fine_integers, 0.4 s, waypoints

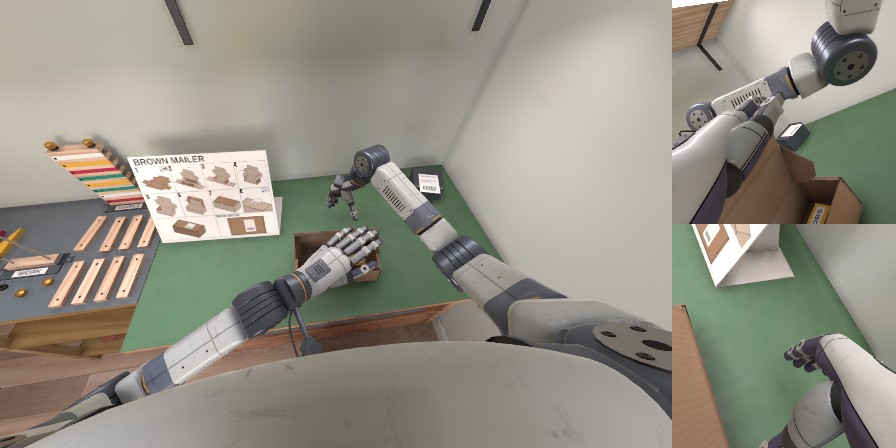R 586 -103 121, -29 -2 -96, 78 57 -25, 96, tips 16 -12 123, 21 106 124, 4 106 125, -12 107 121, -28 104 102. L 329 -77 216, 29 -48 -83, -43 71 -56, 30, tips 55 -103 75, 27 -143 97, 4 -154 102, -18 -145 98, -39 -122 85. Base. Head -9 54. Camera 122 -11 705, 58 -9 -81, -15 -99 0
58622,-10328,12091,-13297,-25535,2262,9600,1550,-1211,12286,2136,10559,12381,434,10574,12535,-1218,10714,12149,-2788,10423,10229,32933,-7704,21628,-7680,27598,-8437,2985,5502,-10348,7474,2654,-14312,9668,430,-15354,10174,-1794,-14517,9752,-3948,-12232,8497,0,0,0,-1503,9496

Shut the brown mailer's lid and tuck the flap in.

58608,-10318,12079,-13281,-25544,2259,9600,1480,-1145,12294,2127,10519,12403,429,10590,12533,-1211,10678,12166,-2836,10463,10171,37135,-6044,21272,-7593,27638,-8553,3008,5532,-10350,7485,2658,-14315,9637,426,-15278,10230,-1805,-14521,9746,-3958,-12233,8492,-5,9,0,-1490,9484
